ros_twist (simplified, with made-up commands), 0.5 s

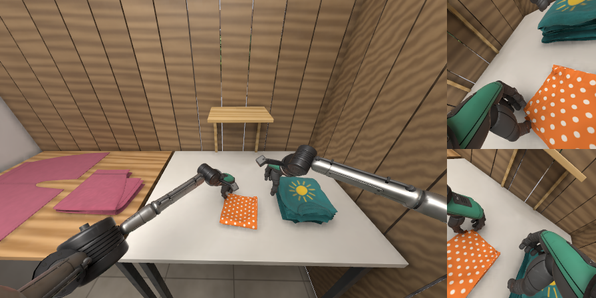R 574 -98 945, -1 8 -100, 99 13 0, 63, tips 15 8 124, 21 86 125, 4 86 125, -13 86 122, -28 89 109. L 615 74 825, 2 -1 -100, -90 43 -2, 28, tips 15 -25 124, 21 -68 126, 4 -68 126, -13 -69 121, -28 -70 109. Base. Camera 126 14 1369, 84 13 -52, 15 -99 -1

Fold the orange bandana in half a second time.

right_twist: {linear: {x: 0.000, y: 0.000, z: -0.001}, angular: {x: 0.00, y: 0.00, z: 0.00}}
right_gripper: {position: 0.063}
right_thumb: {thumb_x: 0.000, thumb_y: 0.000, thumb_z: 0.000}
right_index: {index_x: 0.000, index_y: 0.000, index_z: 0.000}
right_middle: {middle_x: 0.000, middle_y: 0.000, middle_z: 0.000}
right_ring: {ring_x: 0.000, ring_y: 0.000, ring_z: 0.000}
right_little: {little_x: 0.000, little_y: 0.000, little_z: 0.000}
left_twist: {linear: {x: 0.001, y: 0.001, z: -0.017}, angular: {x: 0.00, y: 0.00, z: 0.00}}
left_gripper: {position: 0.028}
left_thumb: {thumb_x: 0.000, thumb_y: 0.000, thumb_z: 0.000}
left_index: {index_x: 0.000, index_y: 0.000, index_z: 0.000}
left_middle: {middle_x: 0.000, middle_y: 0.000, middle_z: 0.000}
left_ring: {ring_x: 0.000, ring_y: 0.000, ring_z: 0.000}
left_little: {little_x: 0.000, little_y: 0.000, little_z: 0.000}
cmd_vel: {linear: {x: 0.000, y: 0.000}, angular: {z: 0.000}}
